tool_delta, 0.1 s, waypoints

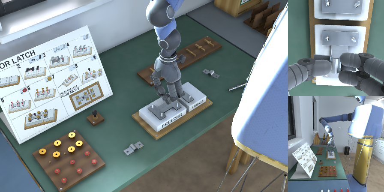R 88 1008 1010, 0 100 0, 61 0 -79, 11, tips 0 -18 158, 15 15 160, -15 15 160. Base. Camera 1111, 1 71 71, 100 -1 0

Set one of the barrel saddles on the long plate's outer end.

R460510512499500499489t500508496i500495498m500494497 B500500500
